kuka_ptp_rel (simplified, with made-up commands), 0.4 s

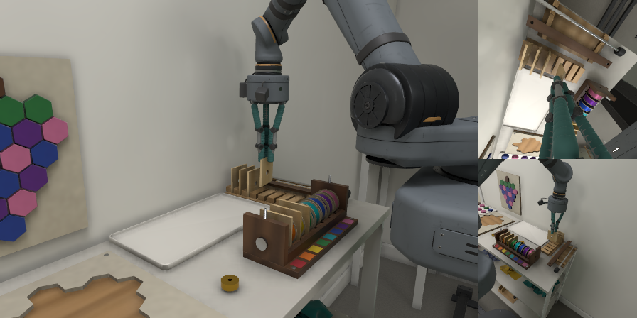R joints -45 74 29 93 -18 67 -25, 515 -75 120, 1 0 -100, -37 -93 0, 10. Torso joints 737. Base. Camera 53 609 308, 61 -76 -23, -78 -63 0

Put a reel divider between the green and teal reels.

PTP_REL {A1 -4.03, A2 2.95, A3 -14.12, A4 12.54, A5 -0.50, A6 1.99, A7 -26.53}
GRIP(6.2)
